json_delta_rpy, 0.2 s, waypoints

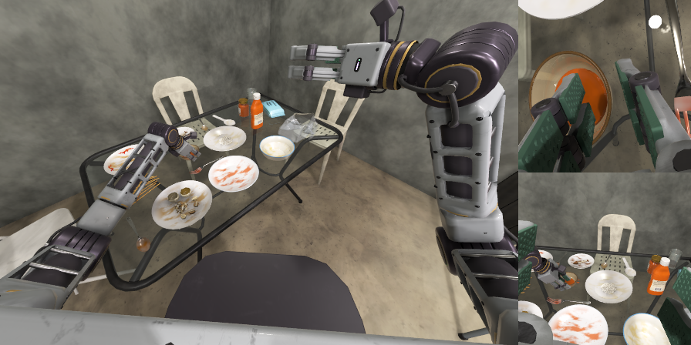R 531 -75 504, 69 70 -18, 67 -72 -21, 112. L 742 366 61, 54 -4 -84, -53 -80 -30, 32. Camera 107 5 617, 69 4 -72, 6 -100 0

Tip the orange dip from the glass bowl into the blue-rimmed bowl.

{"right": {"position": {"x": -0.3, "y": -0.1, "z": 0.2}, "rotation": {"roll": 0.0, "pitch": -0.1, "yaw": 0.0}}, "left": {"position": {"x": 8.0, "y": -0.2, "z": -12.8}, "rotation": {"roll": 0.1, "pitch": -0.2, "yaw": 0.0}}}
